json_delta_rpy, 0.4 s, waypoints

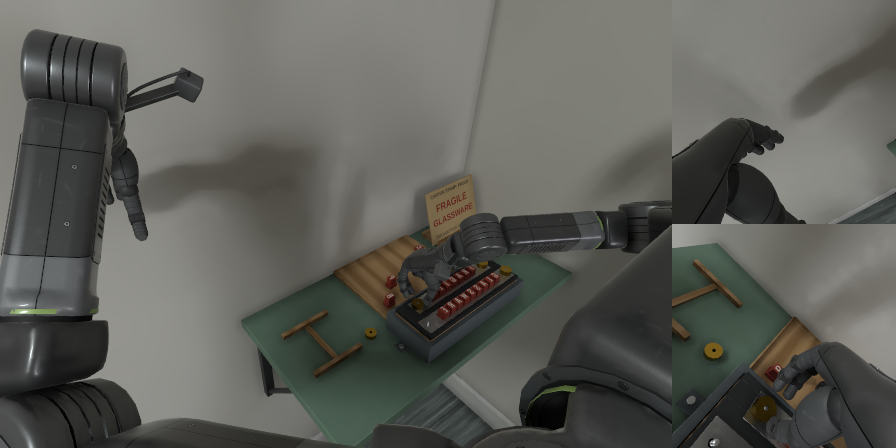R 432 -190 78, 0 0 -100, 98 17 0, 25, tips 13 26 125, 24 67 126, 6 65 125, -10 40 66, -21 39 60. L 555 285 414, 0 0 -100, -100 0 0, 96, tips 15 12 123, 21 -106 124, 4 -106 125, -13 -107 122, -28 -104 102. Base. Camera 18 349 704, 66 -51 -56, -61 -79 0

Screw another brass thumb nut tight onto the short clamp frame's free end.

{"right": {"position": {"x": -27.2, "y": 14.5, "z": 0.8}, "rotation": {"roll": 0.0, "pitch": -0.1, "yaw": 0.0}, "grip": 0.24, "thumb": {"thumb_x": 2.5, "thumb_y": 1.6, "thumb_z": -0.2}, "index": {"index_x": -0.2, "index_y": 0.2, "index_z": -0.2}, "middle": {"middle_x": -0.1, "middle_y": 0.3, "middle_z": -0.5}, "ring": {"ring_x": -0.1, "ring_y": 0.1, "ring_z": -0.4}, "little": {"little_x": 0.2, "little_y": 0.0, "little_z": 0.0}}, "left": {"position": {"x": 0.2, "y": 3.4, "z": -0.9}, "rotation": {"roll": -0.1, "pitch": 0.0, "yaw": 0.0}}, "base": {"forward": 0.1, "left": -0.1, "turn_left": 0.1}}
